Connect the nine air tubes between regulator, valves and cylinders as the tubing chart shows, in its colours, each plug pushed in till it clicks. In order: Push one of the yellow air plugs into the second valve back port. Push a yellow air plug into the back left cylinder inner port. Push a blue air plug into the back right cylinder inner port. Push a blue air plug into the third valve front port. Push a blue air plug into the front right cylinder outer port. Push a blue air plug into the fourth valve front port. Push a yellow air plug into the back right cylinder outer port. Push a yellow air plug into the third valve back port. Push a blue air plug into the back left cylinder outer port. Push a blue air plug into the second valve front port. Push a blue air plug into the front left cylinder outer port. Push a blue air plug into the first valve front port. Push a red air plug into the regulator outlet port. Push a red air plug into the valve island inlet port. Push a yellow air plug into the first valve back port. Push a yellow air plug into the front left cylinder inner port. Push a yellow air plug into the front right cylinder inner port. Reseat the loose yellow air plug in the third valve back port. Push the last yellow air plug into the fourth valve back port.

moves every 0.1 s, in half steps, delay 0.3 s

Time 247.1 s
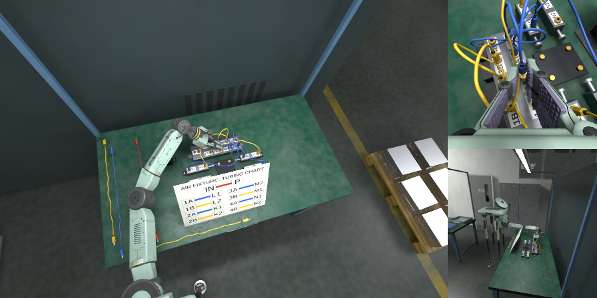C564 R505777388571571496493502400012e424755310

R500518500
hold
hold
hold
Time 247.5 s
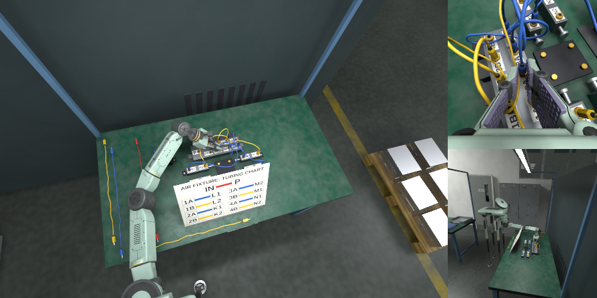C564 R505780388572570497493502400012e423757310

hold
R500512500
R500518500
R500524500
R500528500499500504500
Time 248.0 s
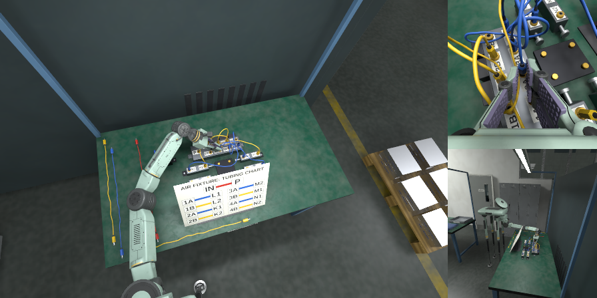C564 R505781388572569497493502400012e423757310

R500528500
hold
hold
hold
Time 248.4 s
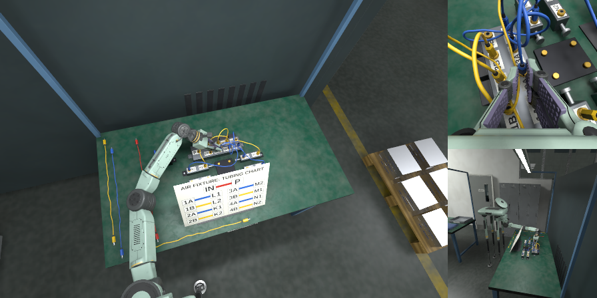C564 R505782388572569497494503400012e423758310

R500514500
R500506500
R500500500
R500496500
hold
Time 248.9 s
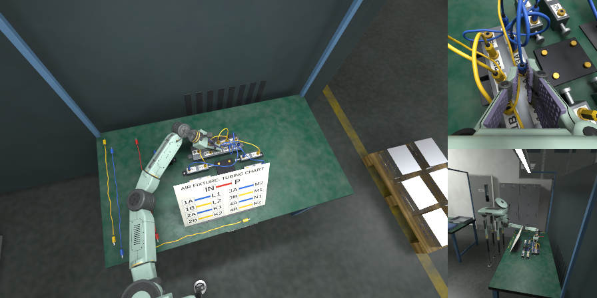C564 R505782388572570497494502400012e423758310

hold
R497496500500500500512
hold
hold
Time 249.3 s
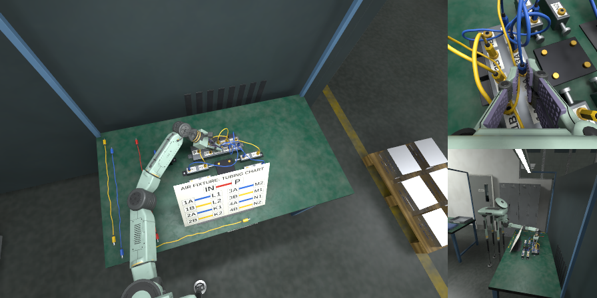C564 R505782388571571497493502400012e424757310

hold
hold
hold
hold
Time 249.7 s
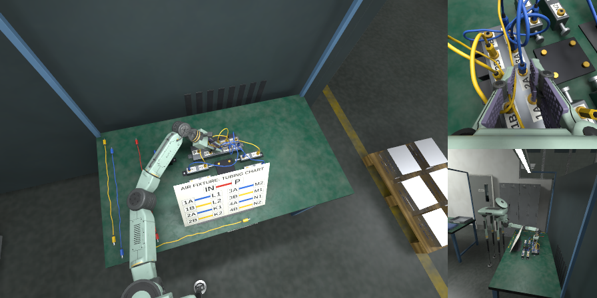C564 R505781388571571497493502400024e423757310

hold
R492490501
R480476501500500500503
R466454502
R460440500500502500500
R470438498507514504500
R487444494515526507500
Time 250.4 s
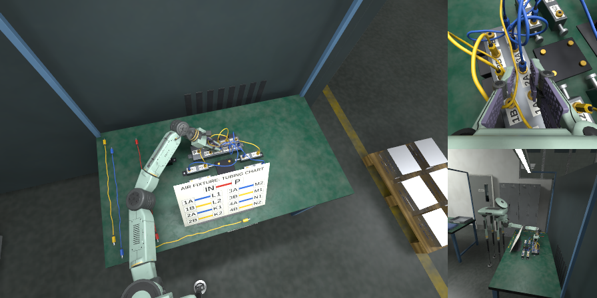C564 R501776388571571497493502400027e422755310

R492450488519534509500
R485454481520536507500e516454500
R476458476522536506500
R470464471520534504500
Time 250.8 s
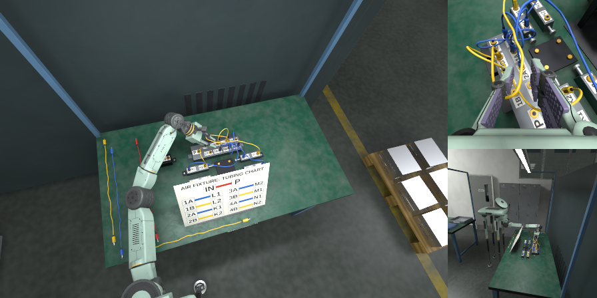C564 R497764387567574492478510403027e425746310

R464466468520532504500
R454464468523534501500
R448462465523534498500
R442458463524532497500
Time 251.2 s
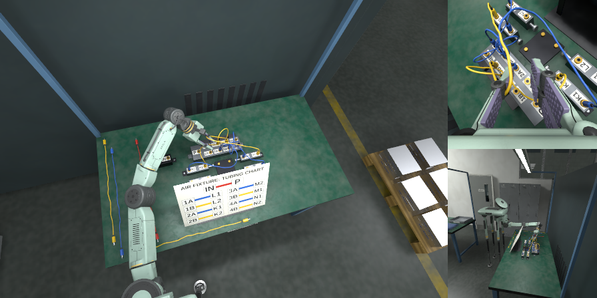C564 R493759381561578486453522414028e425741310

R432454459525530495500
R423448457525530493506
R494490492501500498510 B500500500
R519516509493490502505
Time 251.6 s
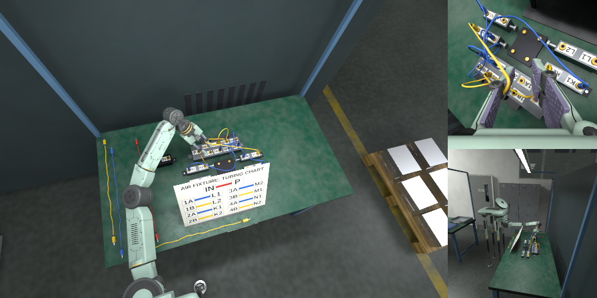C564 R489759374555580479431530434030e421741309

hold
hold
hold
hold
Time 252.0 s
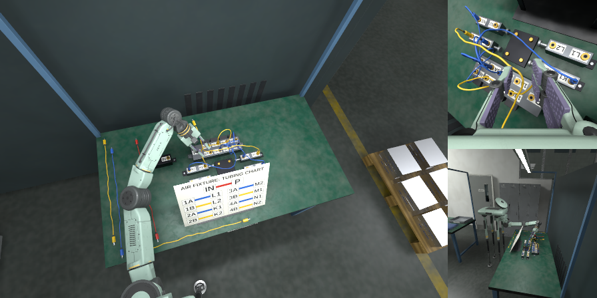C564 R488758374555581478430530435032e421741309

hold
hold
hold
hold
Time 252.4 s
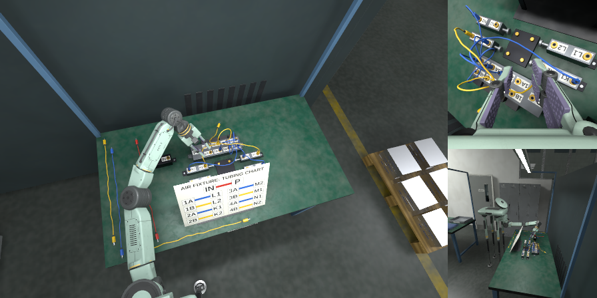C564 R488757373555581479430531435032e421742309

hold
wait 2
R491488489506514502495
R479474479513528503500
R471472469517536502500
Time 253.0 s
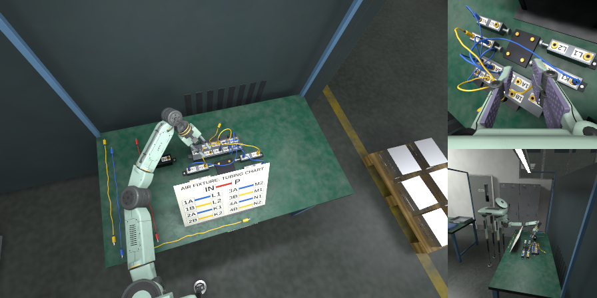C564 R488757373555580479430531435032e421742309

R466482465517536502500e468478491
R465488464517536502500e456472483
R466488463516536500500e455468479
R466492463515536498500e453470478
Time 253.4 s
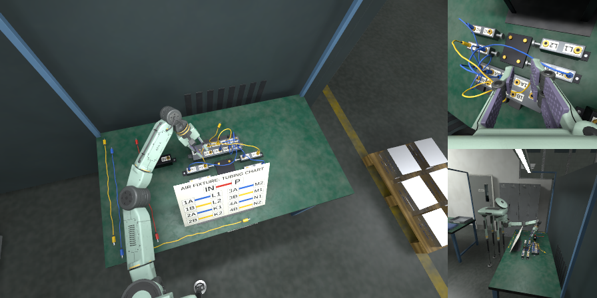C564 R484753368550583476419535453027e418739308

R463494460515536498500e450476475
R462496459515536498500e451478474
R463496460515536495500e453482472
R465496459514536493500e454490473
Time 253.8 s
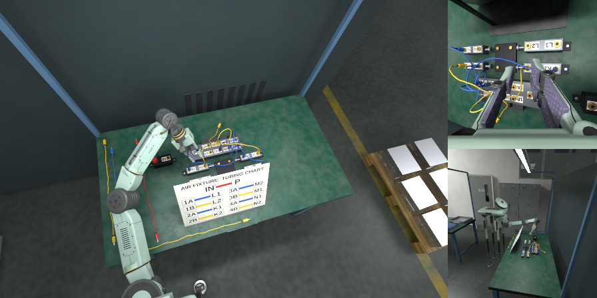C564 R477751361544586475410539480027e407733303

R463498457514536493500e454488471
R463500457514536493500e456494472
R460500455514538493500e457504473
R461500456512536492500e458496469
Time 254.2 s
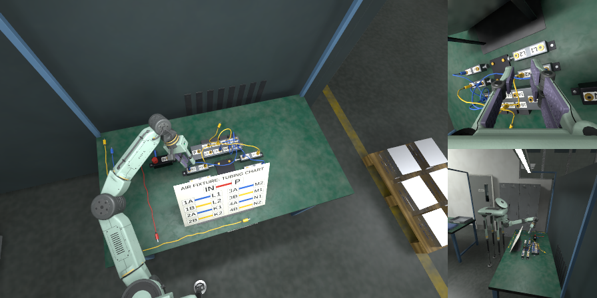C564 R470751353540588474410543505027e400730299

R461502456511536494500e459494467
R460502455511536494500e459502467
R461502453511536491500e459500465
R460504452511536491500e459494459
